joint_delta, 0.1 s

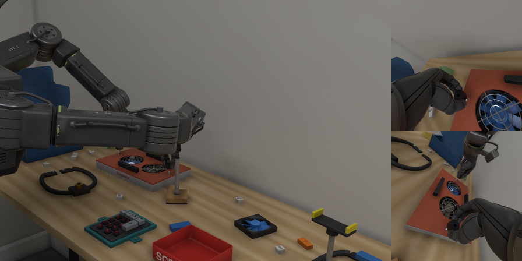R joints 82 23 -93 66 114 -55 -51, 590 -28 63, 0 0 -100, 11 99 0, 19, tips 12 24 104, 20 55 105, 6 55 105, -9 34 48, -18 34 43. L joints 110 25 -134 98 76 -78 138, 544 205 63, 0 0 -100, -44 -90 0, 19, tips 14 -23 104, 20 -54 105, 6 -55 105, -9 -36 47, -18 -35 43. Torso joints 671. Base. Camera -202 -1167 629, 59 75 -31, 79 -61 3

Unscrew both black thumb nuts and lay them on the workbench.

R500500500500500500500485t502515495i499493498m500492497r500500500l500501500 L500500500500500500500485t500486496i499507498m500507497r500500500l500500500 B500500500
